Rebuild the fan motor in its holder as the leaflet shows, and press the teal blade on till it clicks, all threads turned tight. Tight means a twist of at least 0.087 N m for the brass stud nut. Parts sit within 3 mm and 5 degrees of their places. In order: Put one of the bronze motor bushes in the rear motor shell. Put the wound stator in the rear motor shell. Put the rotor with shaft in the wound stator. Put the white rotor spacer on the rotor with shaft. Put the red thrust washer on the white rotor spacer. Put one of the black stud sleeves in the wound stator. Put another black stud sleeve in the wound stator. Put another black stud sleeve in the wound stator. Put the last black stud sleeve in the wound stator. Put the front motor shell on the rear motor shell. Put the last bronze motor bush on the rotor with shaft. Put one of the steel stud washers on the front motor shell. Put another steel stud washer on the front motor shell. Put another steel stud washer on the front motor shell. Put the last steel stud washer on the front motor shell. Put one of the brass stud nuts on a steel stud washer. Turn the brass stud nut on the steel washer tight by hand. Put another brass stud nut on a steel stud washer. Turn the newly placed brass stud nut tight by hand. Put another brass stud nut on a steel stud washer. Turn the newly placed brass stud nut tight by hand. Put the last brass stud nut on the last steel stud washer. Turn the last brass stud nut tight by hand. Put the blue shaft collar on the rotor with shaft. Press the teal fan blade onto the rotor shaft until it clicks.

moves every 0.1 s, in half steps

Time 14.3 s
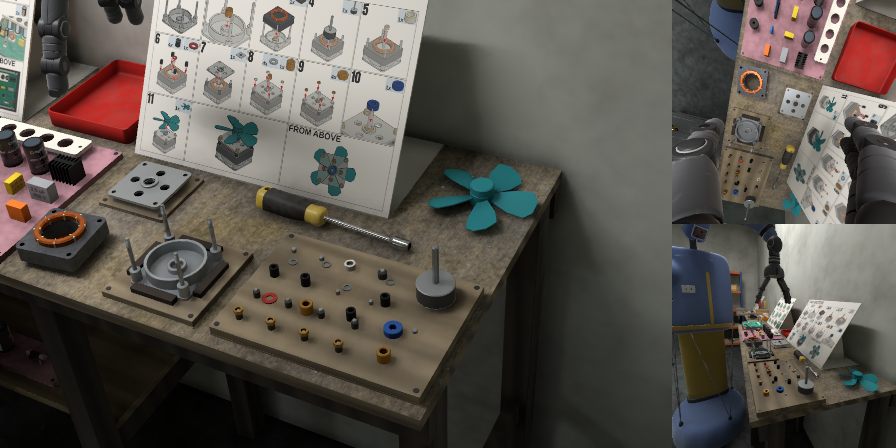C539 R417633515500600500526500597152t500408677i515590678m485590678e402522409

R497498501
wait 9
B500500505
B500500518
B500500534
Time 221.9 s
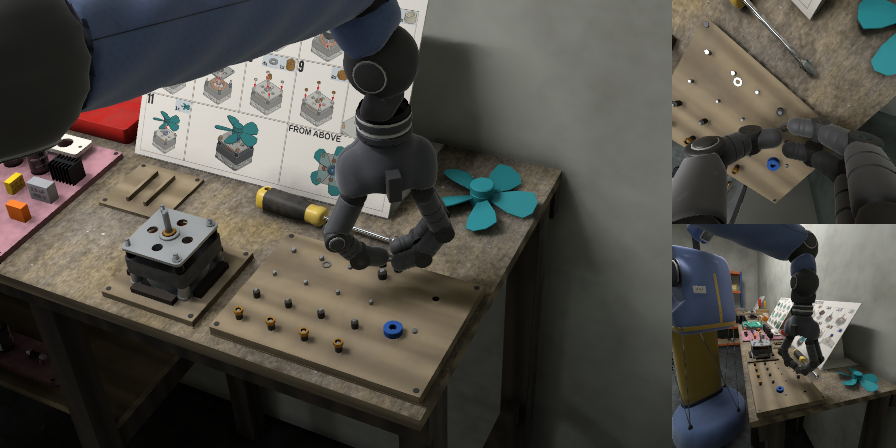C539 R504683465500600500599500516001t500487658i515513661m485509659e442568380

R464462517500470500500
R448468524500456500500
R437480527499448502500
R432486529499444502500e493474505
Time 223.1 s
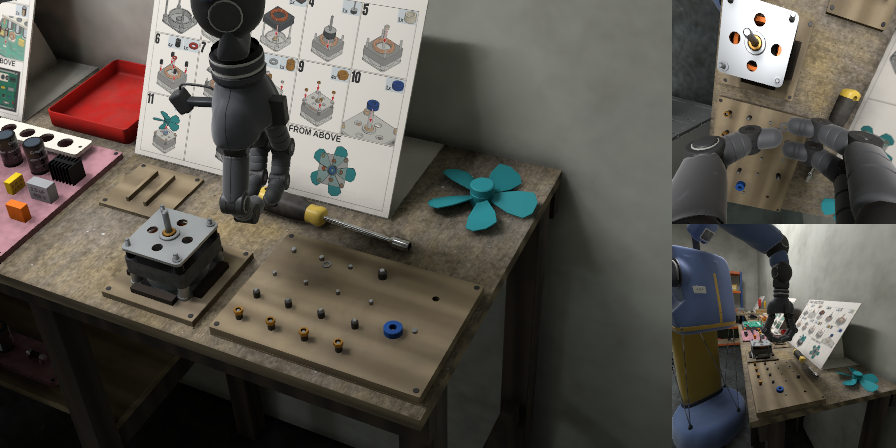C539 R465672481500600500523500597001t500487659i515513661m485509659e436549383

R429488530499442502500e494480519
R431486531502444501500e492478519
R433486532502444501500
R437488527499448502500
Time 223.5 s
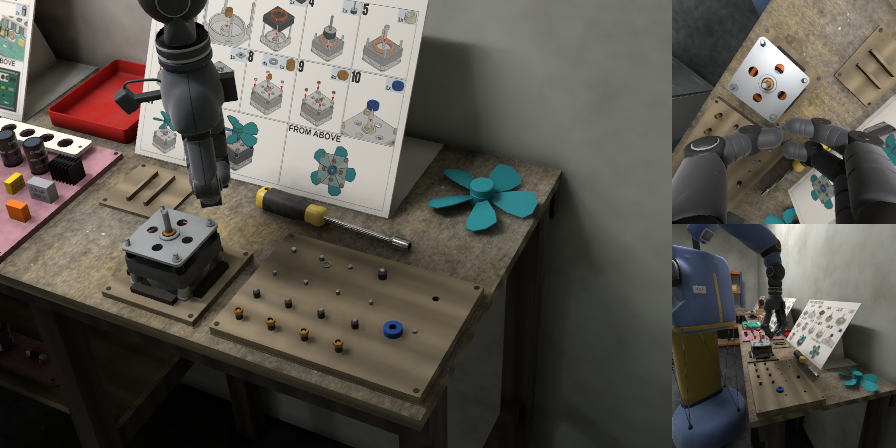C539 R450670487501600500480500598001t500487659i515513661m485509659e434543388

R444492524499454502500
R454498523501462503500
R463504518501470503500e500496516
R474512511500480500500
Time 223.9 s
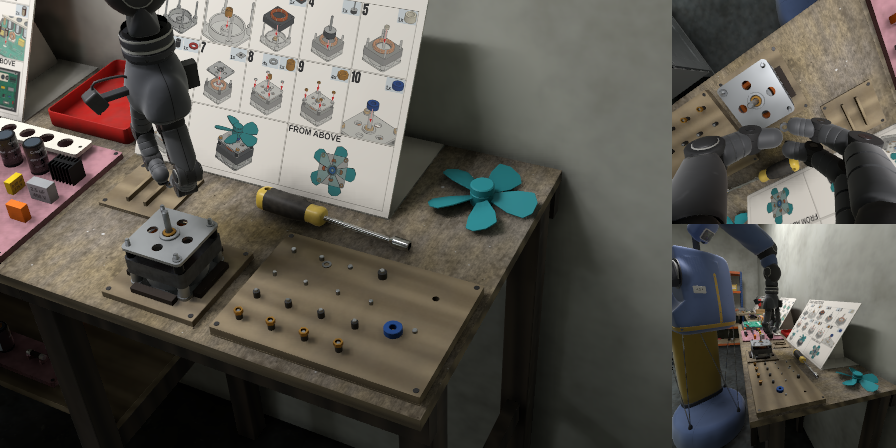C539 R440670491500600500454500589001t500487659i515513661m485509659e433540392

R482514508500486500500
R488516505
R494512503
R496508503500498500500
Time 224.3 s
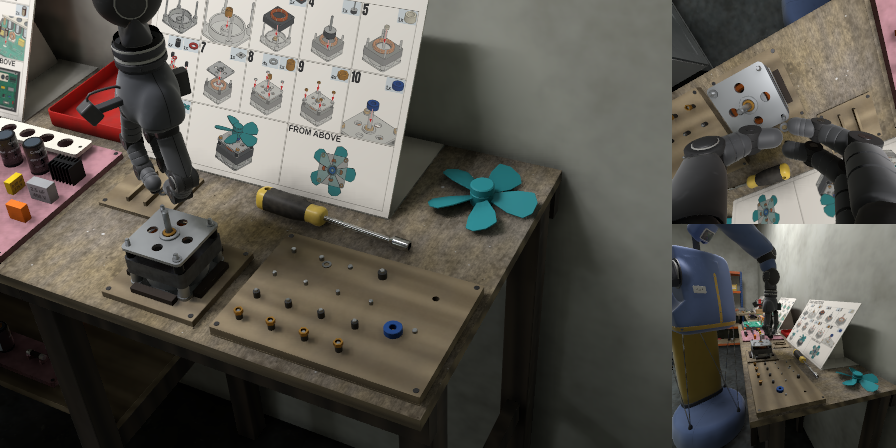C539 R437674493500600500447500585001t500487659i515513661m485509659e434542394

R498504504
R498502504
R497502501
hold
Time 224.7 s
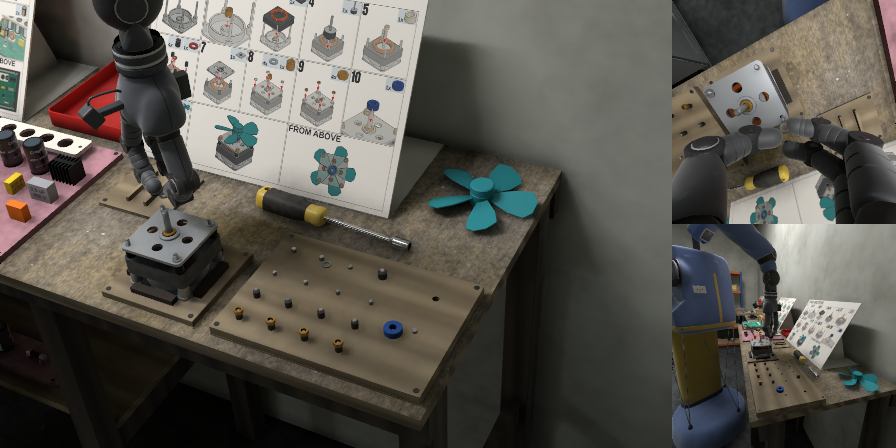C539 R437675493500600500446500584001t500487659i515513661m485509659e434542395

hold
hold
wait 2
R496498498
R494500494
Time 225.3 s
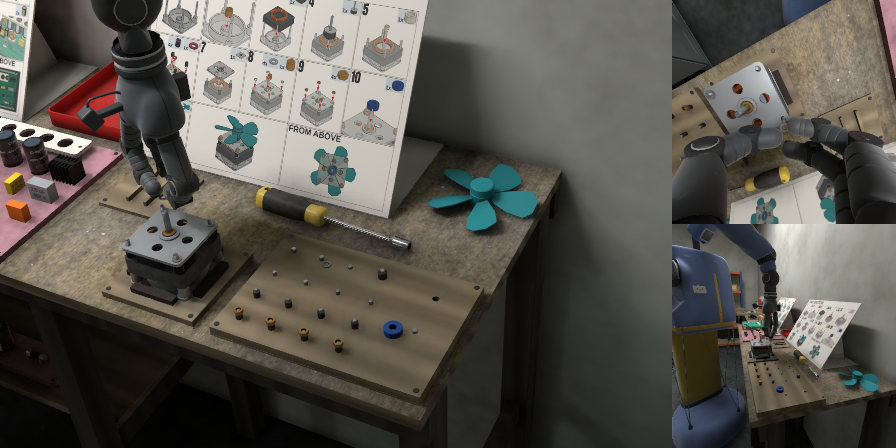C539 R437675492500600500446500584001t500487659i515513661m485509659e434543394

R494502494
R495502497
R496502500
R497502501
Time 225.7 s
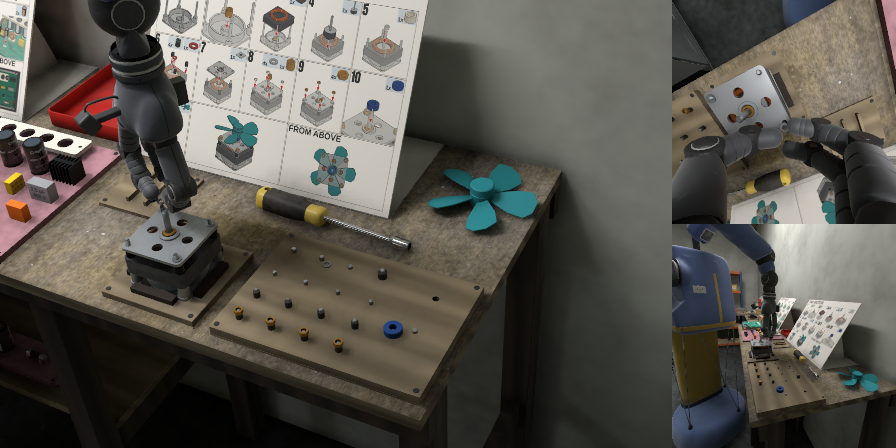C539 R436676491500600500446500584001t500487659i515513661m485509659e435543393

hold
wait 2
R496498503
hold
R496500503
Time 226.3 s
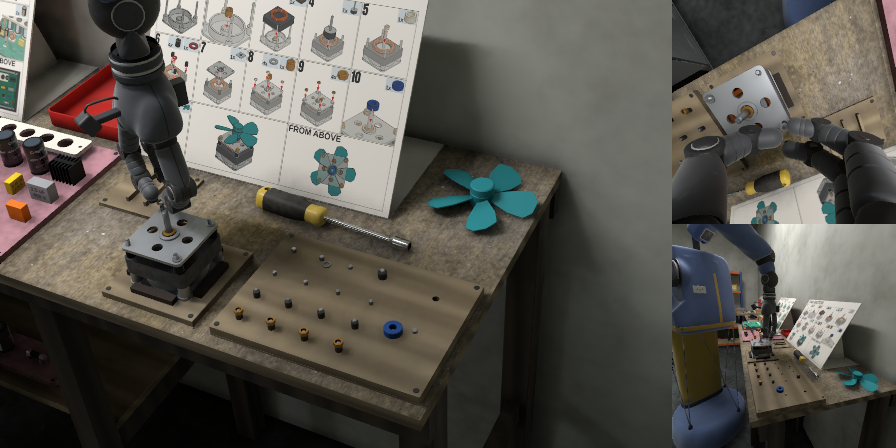C539 R436676491500600500446500584001t500487659i515513661m485509659e435543393

R496502503
R497502501
R497502501
R497502501
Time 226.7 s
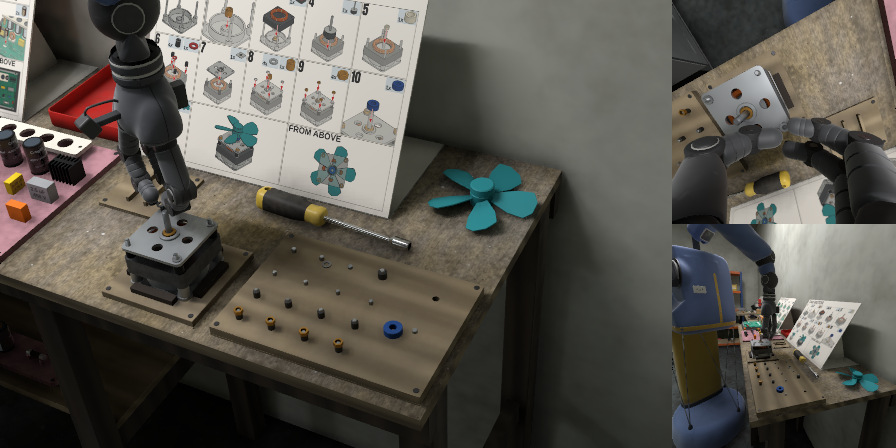C539 R436677491500600500446500584001t500487659i515513661m485509659e435544393

hold
hold
hold
Rt500501500i500498499
Rt500499500i500499500
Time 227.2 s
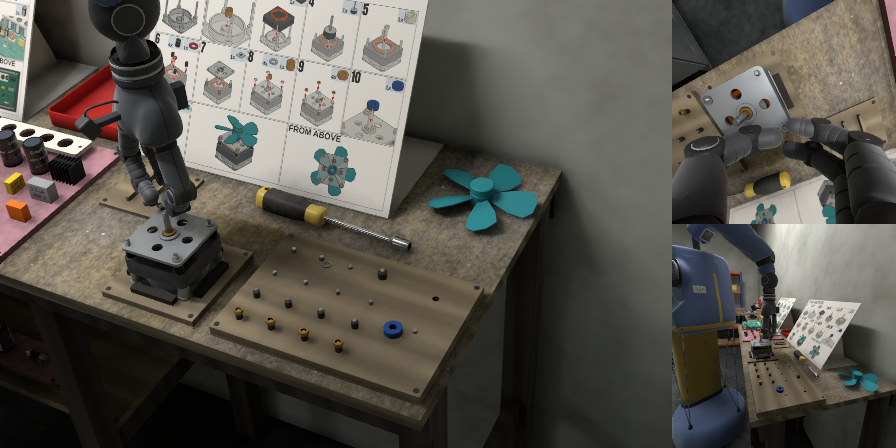C539 R436677491500600500446500584002t500487659i515513661m485509659e435544394

Rt500498500i500502500m500502500
Rt500497500i500503500m500503500
Rt500496500i500504500m500507500
Rm500506501
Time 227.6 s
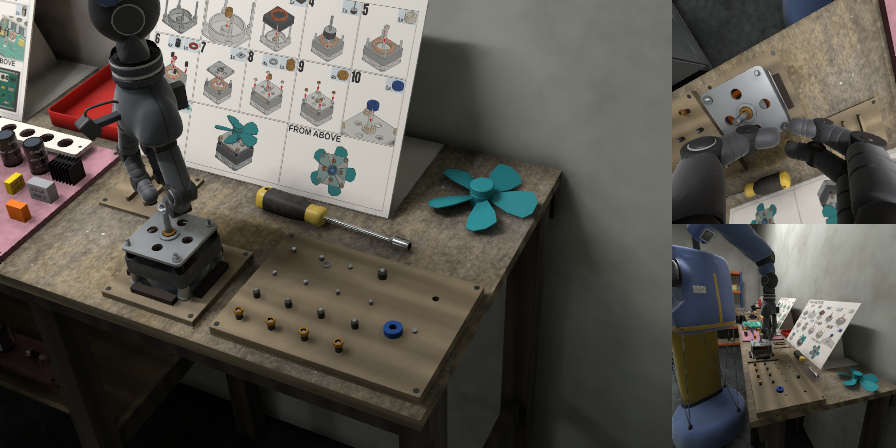C539 R436677491500600500446500584009t500483659i515516661m485513659e435544394

hold
hold
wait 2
R498492504m500501500
R498488504
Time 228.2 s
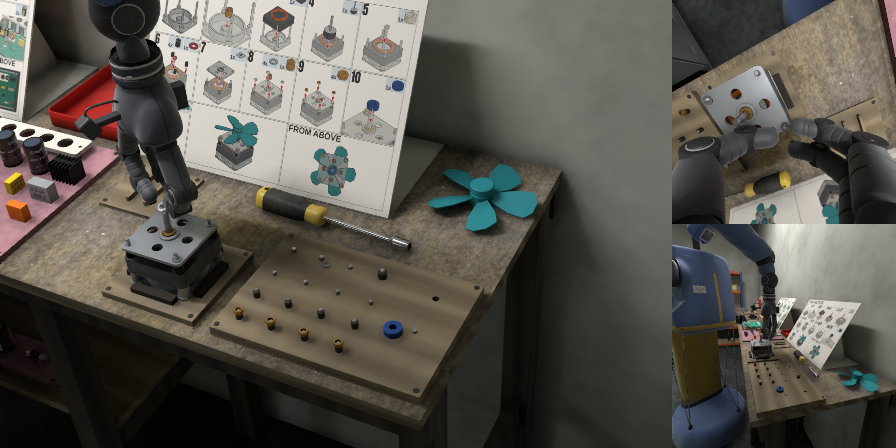C539 R436677491500600500446500584012t500482659i515517661m485516660e435544394

R503490504
R508494502
R508498502
R505502503
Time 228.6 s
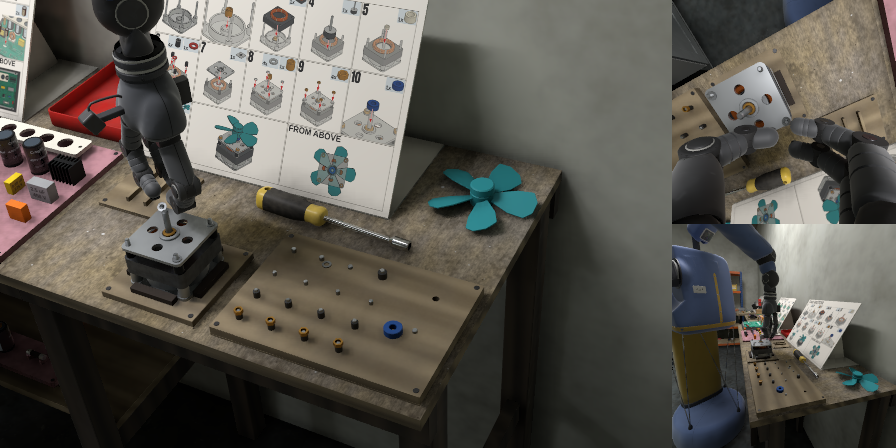C539 R438676492500600500446500584012t500482659i515517661m485517660e435544393

hold
hold
R497498501
hold
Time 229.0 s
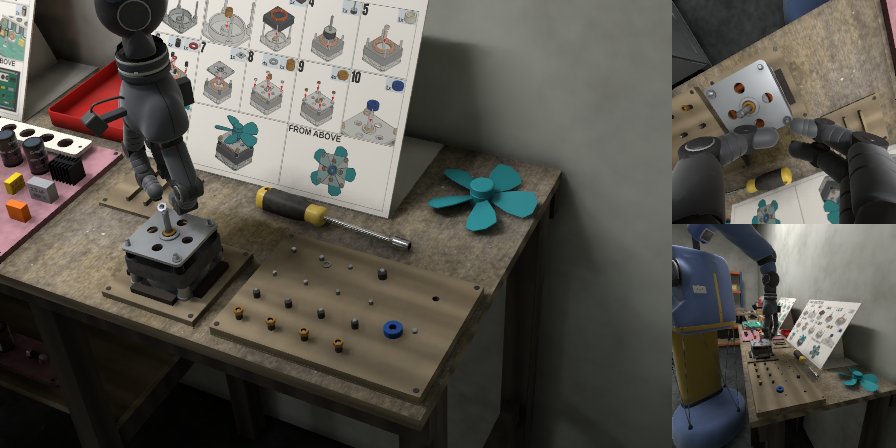C539 R438676492500600500446500584012t500482659i515517661m485517660e435544394

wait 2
R499500502
hold
R497502501
hold
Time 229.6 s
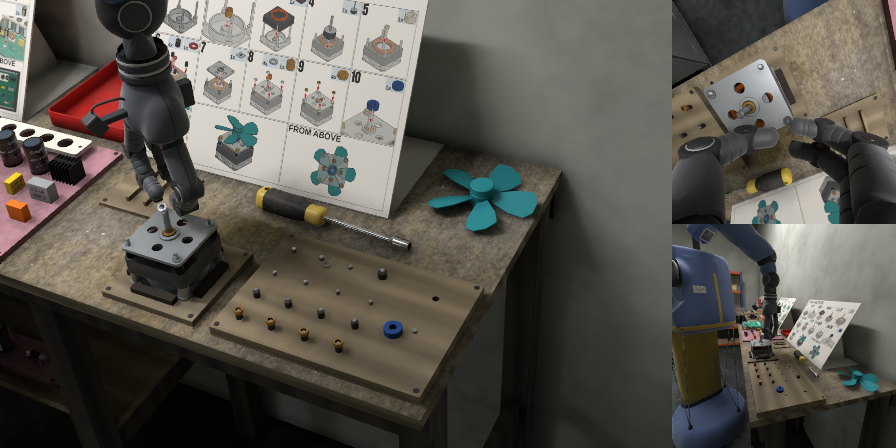C539 R438677492500600500446500584012t500482659i515517661m485517660e435544393

hold
R498500504
hold
R499500502
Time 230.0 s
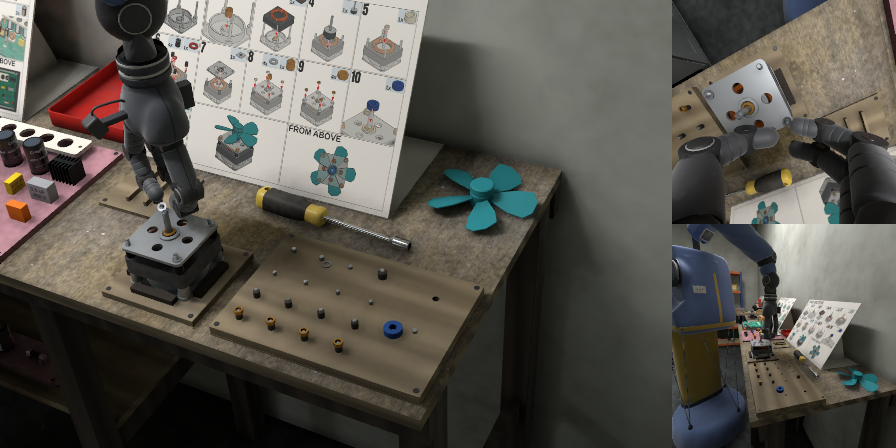C539 R438677492500600500446500584012t500482659i515517661m485517660e435545394

Re498498499
hold
hold
R497494501
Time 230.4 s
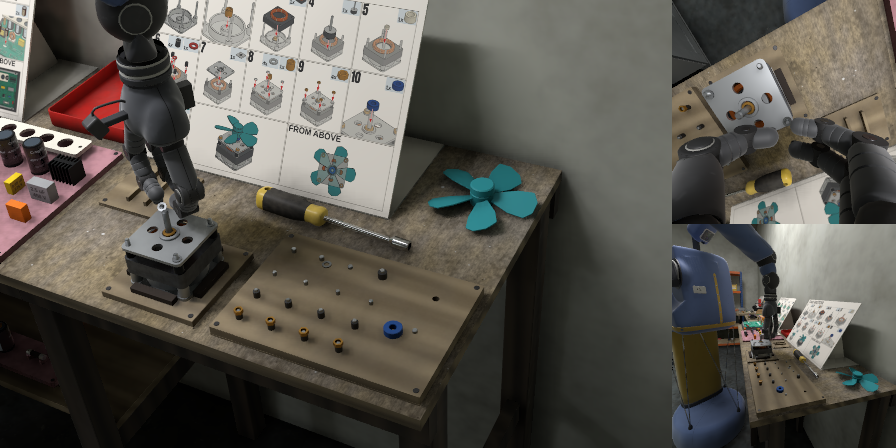C539 R438677492500600500446500584012t500482659i515517661m485517660e435544394

R497492501
R497490501
R499488502
R500488504
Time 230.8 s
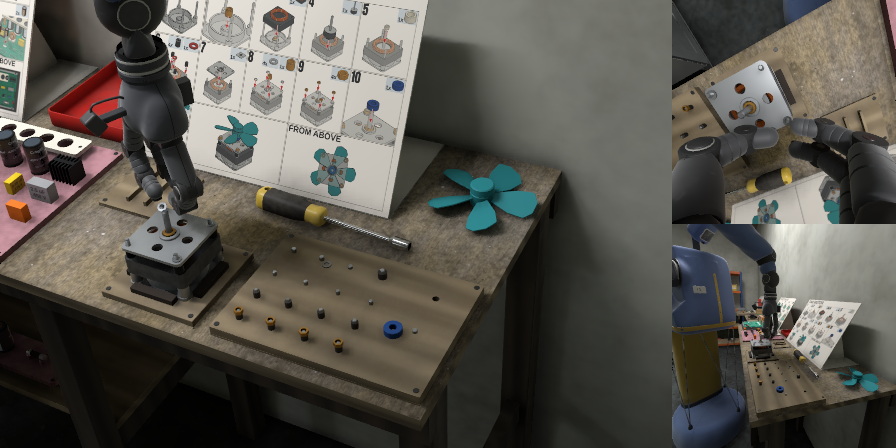C539 R438676491500600500446500584012t500482659i515517661m485517660e434543393

R499490506
R498492508
R498494508
R498496508
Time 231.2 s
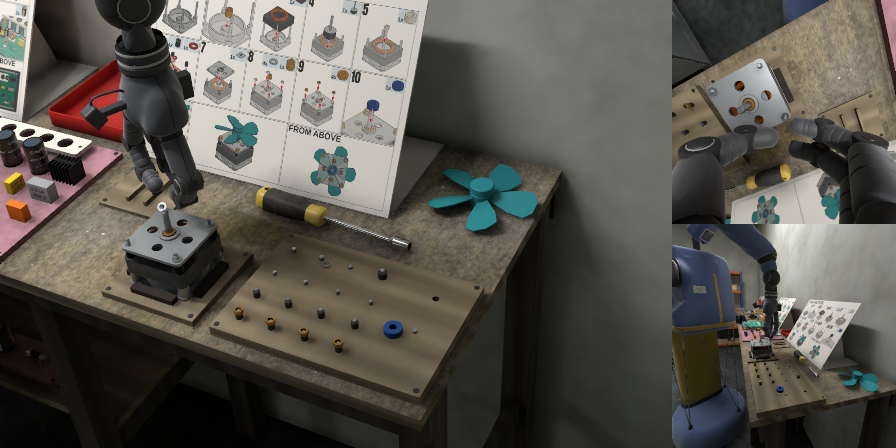C539 R438675492500600500446500584012t500482659i515517661m485517660e434542394

hold
R498498504
hold
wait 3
R499500497
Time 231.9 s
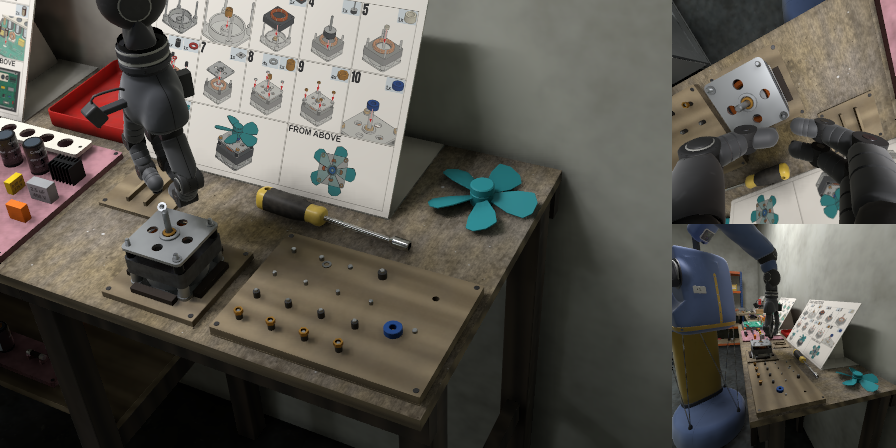C539 R438675493500600500446500584012t500482659i515517661m485517660e434542395

R501502494
R502502492
R501502494
hold
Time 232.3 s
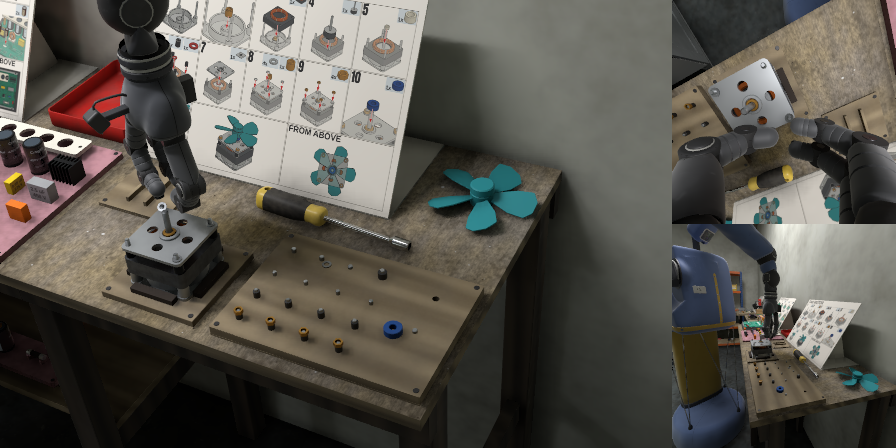C539 R439675491500600500446500584012t500482659i515517661m485517660e434543393

R498500499
hold
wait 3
R499500502
R499502502
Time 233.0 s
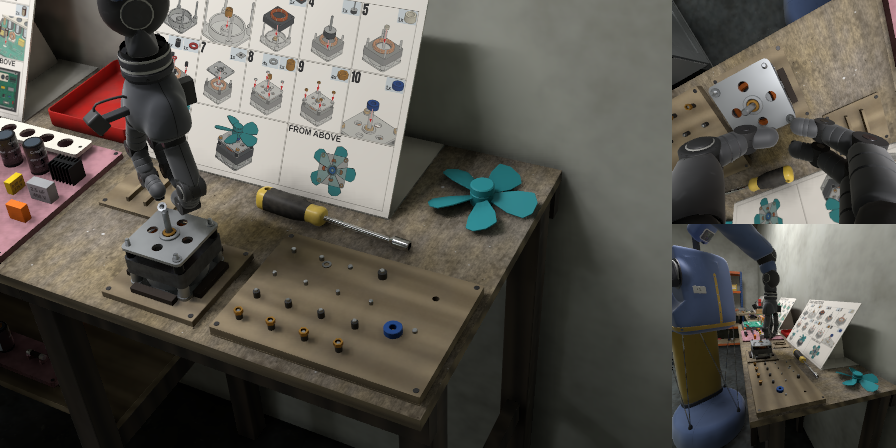C539 R439676491500600500446500584012t500482659i515517661m485517660e434543393

R497502501
R497500501
R497500501
R499502502
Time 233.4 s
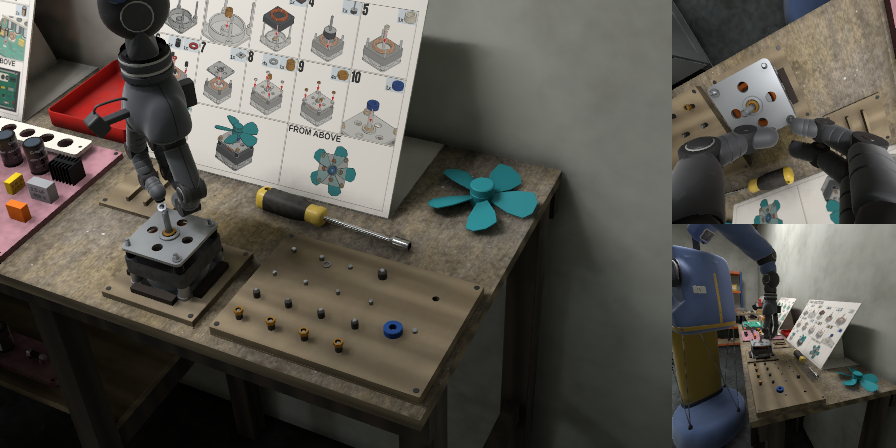C539 R439676491500600500446500584012t500482659i515517661m485517660e435544393

hold
R497500501
R496500503
R496502503
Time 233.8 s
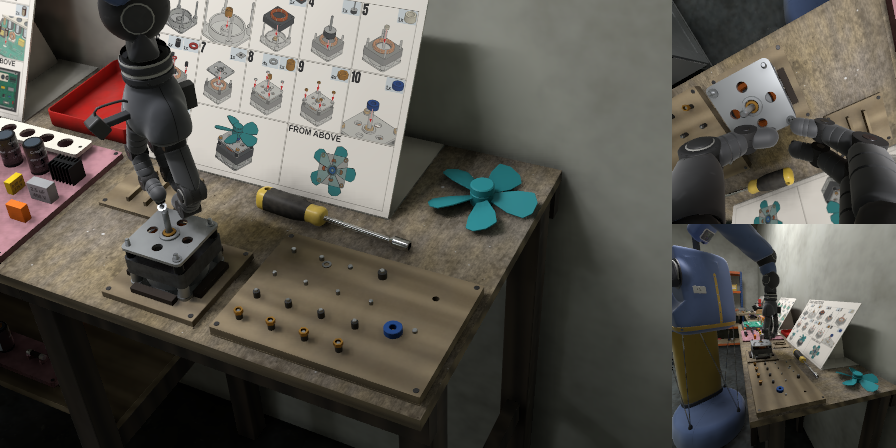C539 R439677491500600500446500584012t500482659i515517661m485517660e435544393

hold
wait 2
R499496502i500500499
R499492502
R497490501
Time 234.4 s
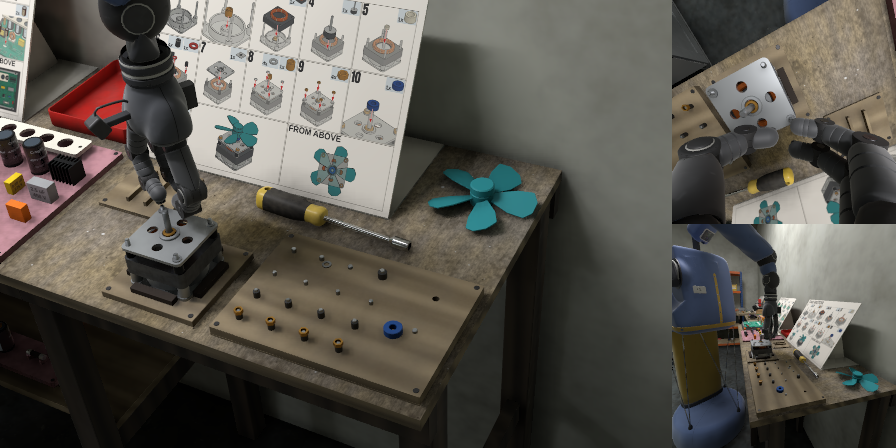C539 R439677491500600500446500584012t500482659i515516660m485517660e435544393

R497490501
R499490502
R498488504
R496490507e498494504
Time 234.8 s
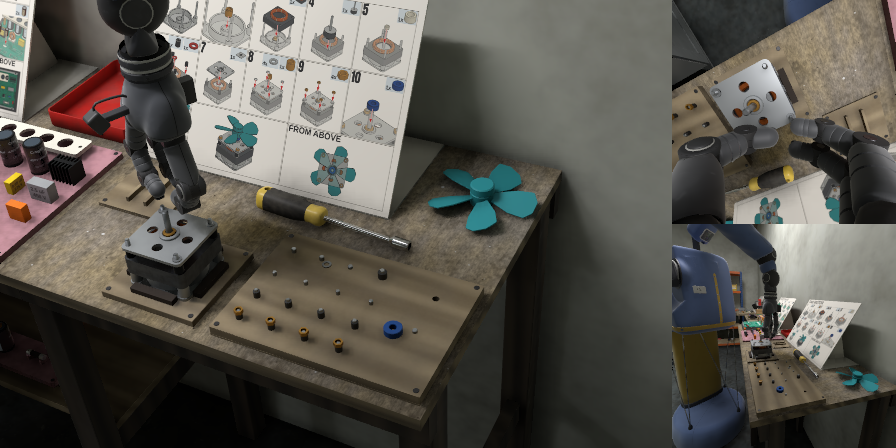C539 R439675491500600500446500584012t500482659i515516660m485517660e434543393

R496494511e500496509
R496496511
R495498509
R497498505
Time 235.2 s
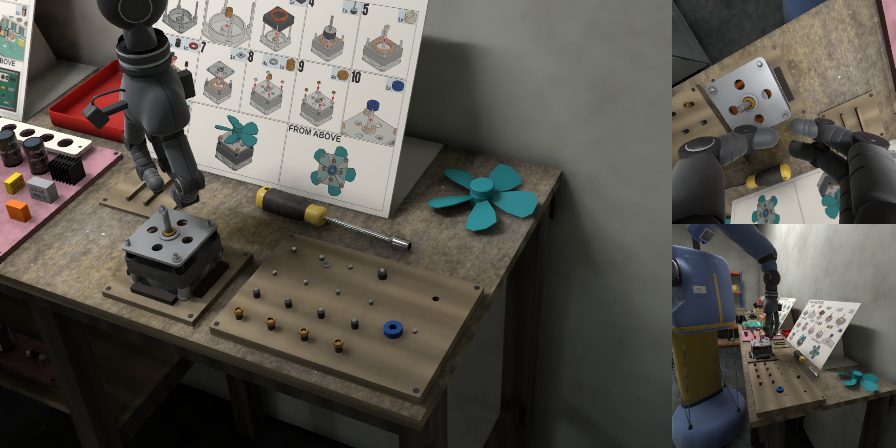C539 R438675493500600500446500584012t500482659i515516660m485517660e434542394

R497498505
hold
hold
hold
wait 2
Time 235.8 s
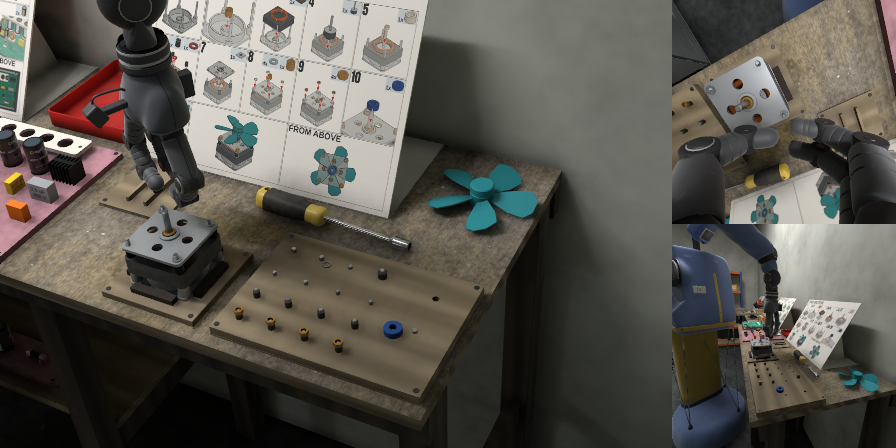C539 R438675493500600500446500584012t500482659i515516660m485517660e434542395

R503484499500496500500
R511474497500490500500
R524478493500478500500
R541492488500466500500
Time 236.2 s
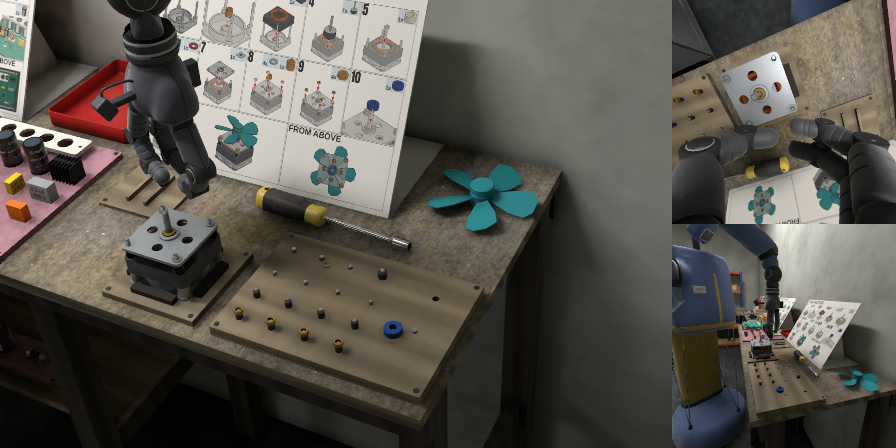C539 R441671492500600500439500579012t500482659i515516660m485517660e433540393

R557504483500454500500e498496492
R564510478500446500500e497494496
R567512477500444500500e499498497
R567512477500444500500
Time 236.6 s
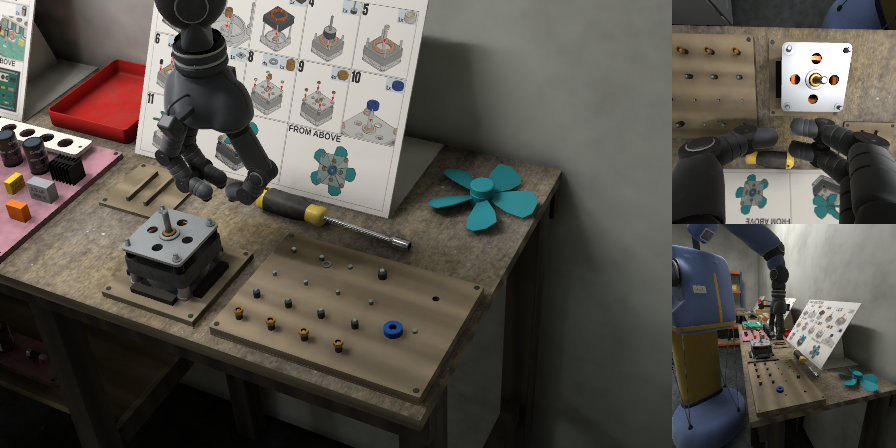C539 R457674487499600500411499546012t500482659i515516660m485517660e432539392

R567512477501444498500
R567510477501444498500e499498506
R565510476499444497500
R563512480501446498500
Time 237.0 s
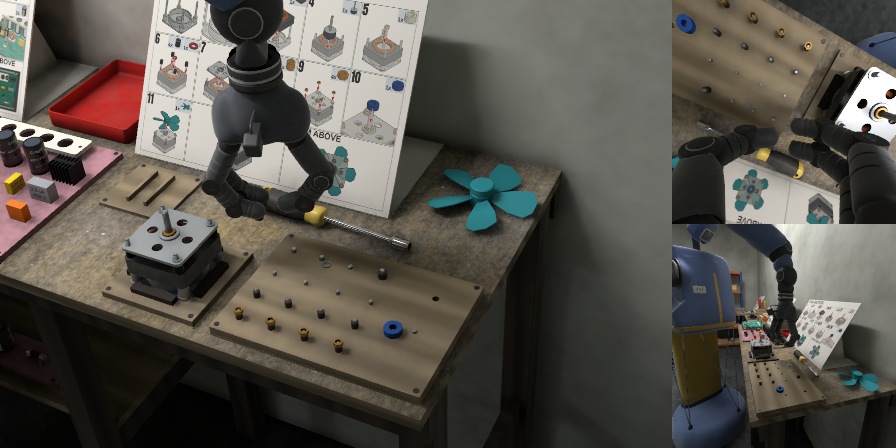C539 R472676482499600500400499506012t500482659i515516660m485517660e432538393

R557514483501450498500e515530497
R552518485501456498500e519538494
R542522486499466497500e515532501
R528524490499476497500e516534500
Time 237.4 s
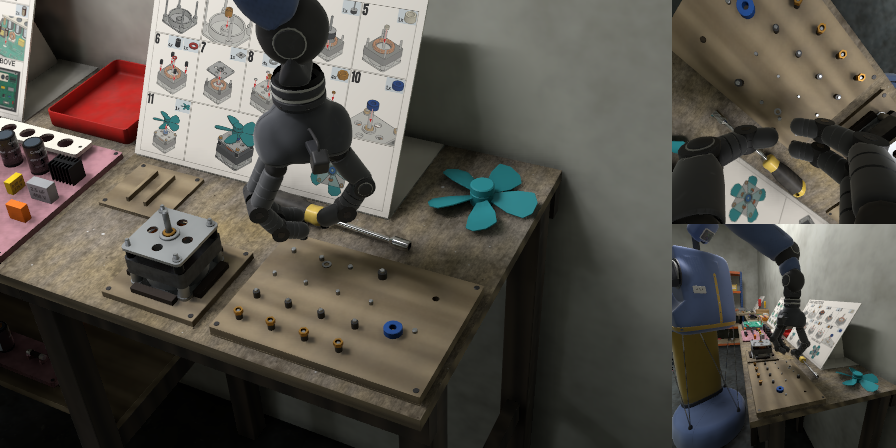C539 R483681479500600500403500476012t500482659i515516660m485517660e435543393

R516524495498484499500e517540493
R508522498500490500500e517538493
R502518501e511526497
R500512500e506516501
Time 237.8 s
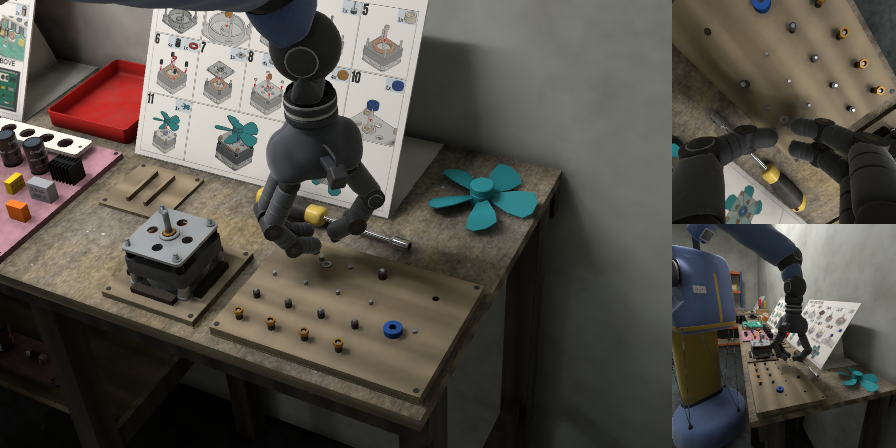C539 R485686478499600500405499470012t500482659i515516660m485517660e437550392

R497508501e505514503
R497504501
R497502501
R497502501
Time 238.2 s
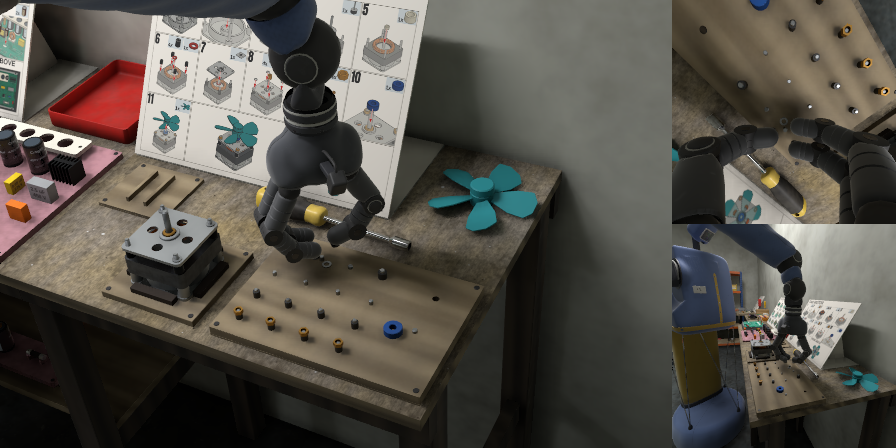C539 R485688478500600500405500470012t500482659i515516660m485517660e438551392

hold
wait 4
R499500502
R499504502
R499508502
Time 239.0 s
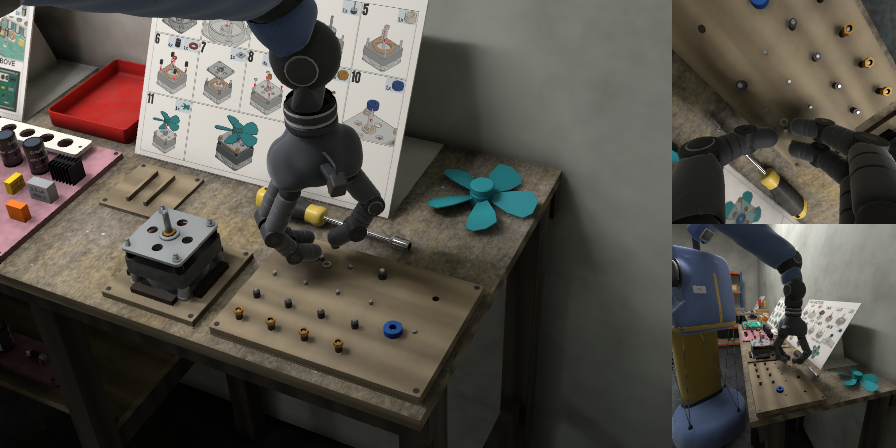C539 R485688478500600500405500470012t500482659i515516660m485517660e438552392

R499510502
R499508502
R498508504
R498508504
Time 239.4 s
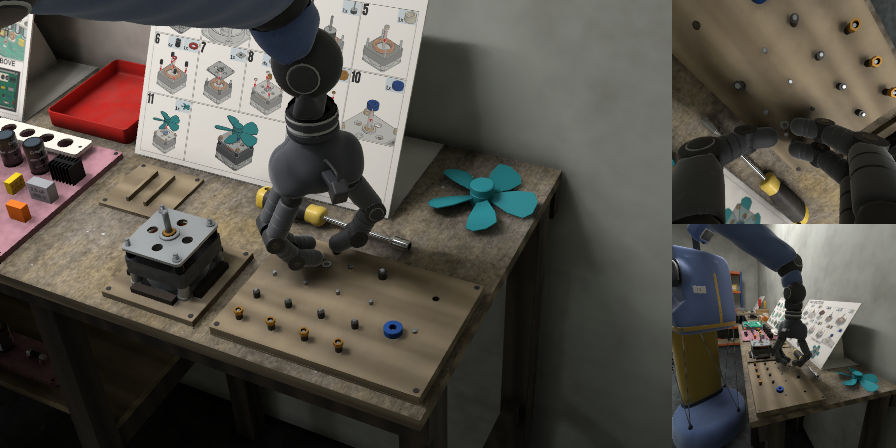C539 R485691478499600500405500470012t500482659i515516660m485517660e439553392

R497508501
R497506501
R497504501
R499502502
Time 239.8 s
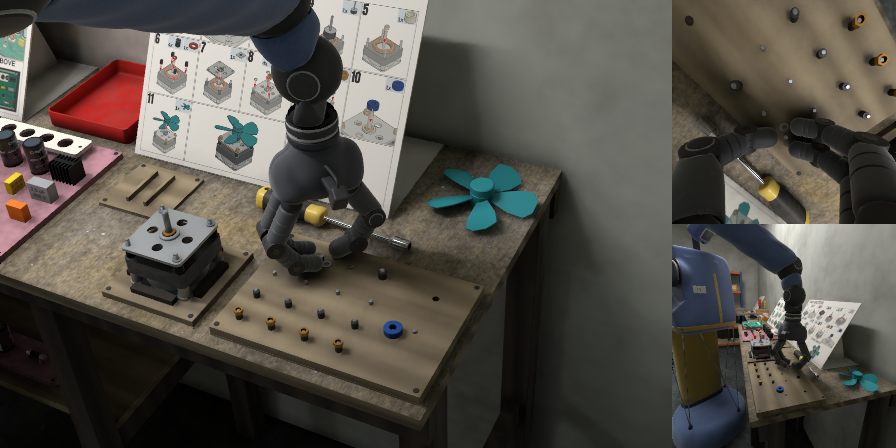C539 R485693478499600500405500470012t500482659i515516660m485517660e439554392

R499502502
R499502502
R497502501
R497502501
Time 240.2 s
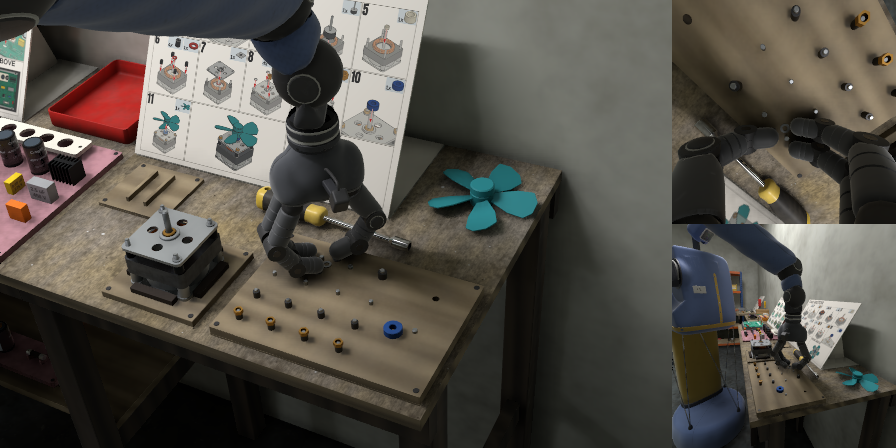C539 R485693478500600500405500470012t500482658i515516660m485517660e439555393

R499498502
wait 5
R496498503
Rt500503500i500496500m500496500
Rt500504500m500495500
Rt500504500i500496500
